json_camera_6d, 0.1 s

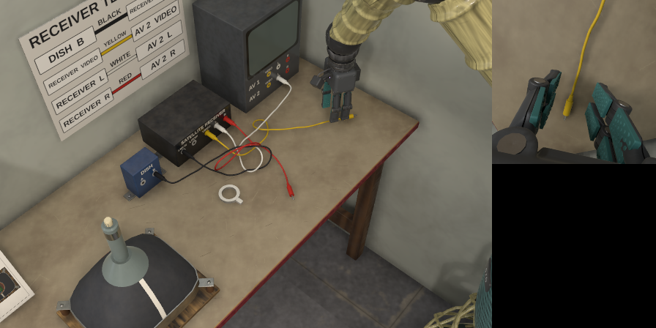R 235 -147 1501, 3 65 76, -27 -73 63, 46. Base. Camera 1119, -3 -64 -77
{"arm": {"position": [0.235, -0.147, 1.501], "rotation": [-0.962, 0.227, -0.155, -0.273, -0.729, 0.627], "gripper": 0.046}, "base": [0.000, 0.000, 0.000]}

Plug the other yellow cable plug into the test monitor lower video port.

{"arm": {"position": [0.235, -0.143, 1.506], "rotation": [-0.958, 0.236, -0.163, -0.285, -0.726, 0.626], "gripper": 0.030}, "base": [0.000, 0.000, 0.000]}
